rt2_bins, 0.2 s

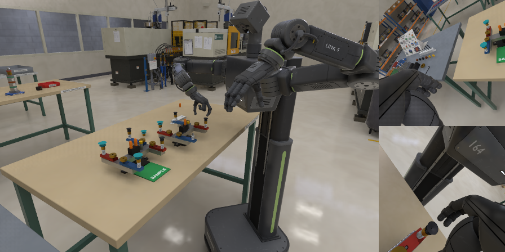R 266 -90 148, 0 0 -100, -88 48 0, 52, tips 12 6 105, 20 71 105, 5 71 105, -9 34 55, -18 33 50. L 317 472 350, 0 0 -100, -100 0 0, 81, tips 13 10 103, 18 -89 104, 3 -89 105, -11 -90 102, -24 -88 86. Base. Camera 603 1023 521, -22 -91 -36, -97 24 0

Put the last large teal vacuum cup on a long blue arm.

0 162 114 127 128 128 102 88 128 128 128 128 128 128 128 128 128 128 128 128 128 128 128 128 128 128 128 128 128 0 128 128 128 128 128 128 128 128 128 128 128 128 128 128 128 128 128 128
